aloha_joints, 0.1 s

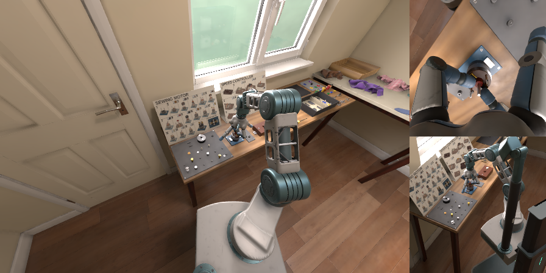R joints 40 -46 39 92 1 49 -20, 620 -58 799, 1 -1 -100, 89 45 0, 18, tips 0 -19 127, 123 0 139, 0 19 128, -124 0 139. Torso joints 527. Base. Head -1 50. Camera 17 162 1495, 64 -1 -77, -1 -100 0
[0.691, -0.809, 0.682, 1.601, 0.015, 0.855, -0.356, 0.11, 0.000, -0.019, 0.127, 0.123, 0.000, 0.139, 0.000, 0.019, 0.128, -0.124, 0.000, 0.139, 0.527, 0.000, 0.000, 0.000, -0.011, 0.874]

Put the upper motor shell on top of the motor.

[0.687, -0.809, 0.665, 1.600, 0.015, 0.872, -0.352, 0.12, 0.000, -0.019, 0.127, 0.124, 0.000, 0.139, 0.000, 0.019, 0.128, -0.124, 0.000, 0.138, 0.527, 0.000, 0.000, 0.000, -0.011, 0.874]
